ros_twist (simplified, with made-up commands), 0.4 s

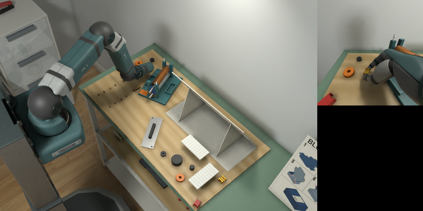R 623 313 44, 16 61 -78, 97 -24 1, 7, tips 16 32 124, 16 62 126, 7 45 63. Base. Camera -35 -896 1467, 32 53 -78, 84 -55 -2

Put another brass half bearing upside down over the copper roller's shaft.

twist: {linear: {x: -0.001, y: -0.004, z: -0.001}, angular: {x: 0.55, y: -0.17, z: -0.29}}
gripper: {position: 0.000}
thumb: {thumb_x: 0.000, thumb_y: 0.000, thumb_z: 0.000}
index: {index_x: 0.000, index_y: 0.000, index_z: 0.000}
middle: {middle_x: 0.000, middle_y: 0.000, middle_z: 0.000}
cmd_vel: {linear: {x: 0.000, y: 0.000}, angular: {z: 0.000}}
